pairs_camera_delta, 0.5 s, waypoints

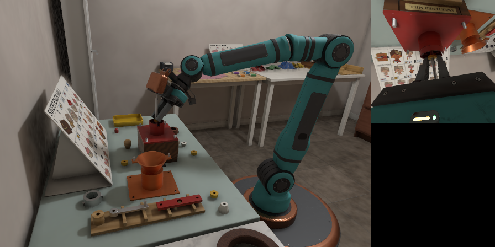R -105 -25 937, -57 81 -12, 62 33 -71, 21. Base. Camera 506, 4 -92 -39

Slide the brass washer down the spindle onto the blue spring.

rotation rx=-0.4 ry=-0.3 rz=+0.5 grip=+11 | base forward=+0 left=+0 turn_left=+0.0
